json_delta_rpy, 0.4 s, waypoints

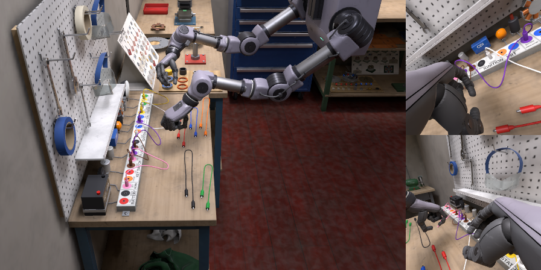R 692 -40 178, -17 69 -70, 87 44 21, 22, tips 15 28 124, 22 65 125, 5 65 125, -11 40 66, -27 38 60. L 699 200 85, -1 0 -100, -99 -12 0, 10, tips 16 -29 108, 22 -64 109, 5 -43 74, -11 -40 66, -27 -38 59. Base. Camera 801 1583 1000, -13 -82 -56, -99 15 0

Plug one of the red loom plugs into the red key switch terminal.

{"right": {"position": {"x": -0.3, "y": -0.5, "z": -0.4}, "grip": 0.24, "thumb": {"thumb_x": 0.1, "thumb_y": 0.0, "thumb_z": 0.0}, "index": {"index_x": 0.0, "index_y": 0.2, "index_z": 0.0}, "middle": {"middle_x": 0.0, "middle_y": -0.2, "middle_z": 0.0}, "ring": {"ring_x": -0.2, "ring_y": 0.0, "ring_z": 0.1}, "little": {"little_x": -0.3, "little_y": -0.1, "little_z": 0.1}}, "left": {"position": {"x": -0.2, "y": -0.2, "z": -0.3}, "rotation": {"roll": -0.1, "pitch": 0.0, "yaw": 0.0}, "thumb": {"thumb_x": 0.0, "thumb_y": 0.4, "thumb_z": -0.2}, "index": {"index_x": 0.3, "index_y": 0.6, "index_z": 0.0}, "middle": {"middle_x": 0.0, "middle_y": 0.0, "middle_z": 0.1}, "ring": {"ring_x": -0.2, "ring_y": 0.0, "ring_z": 0.1}, "little": {"little_x": -0.5, "little_y": 0.1, "little_z": -0.5}}, "base": {"forward": -16.1, "left": -50.9, "turn_left": -0.2}}
